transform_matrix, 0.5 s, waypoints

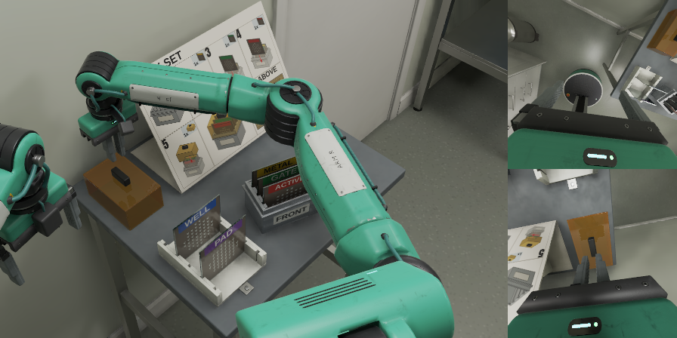R 738 -359 1011, 0 1 -100, 20 98 1, 14. L 562 -37 1188, 0 0 -100, 0 -100 0, 110. Base. Camera 26 244 1954, 35 -57 -74, -85 -53 1
right matrix: -0.979 0.202 -0.004 0.738 0.202 0.979 0.009 -0.359 0.006 0.008 -1.000 1.011; gripper: 0.014
left matrix: 1.000 0.001 -0.002 0.562 0.001 -1.000 0.002 -0.037 -0.002 -0.002 -1.000 1.188; gripper: 0.110
base: 0.000 0.000 0.000

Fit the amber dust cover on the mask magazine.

right matrix: -0.979 0.204 0.001 0.743 0.204 0.979 0.006 -0.359 0.001 0.006 -1.000 0.978; gripper: 0.040
left matrix: 1.000 0.001 -0.001 0.561 0.001 -1.000 0.002 -0.037 -0.001 -0.002 -1.000 1.188
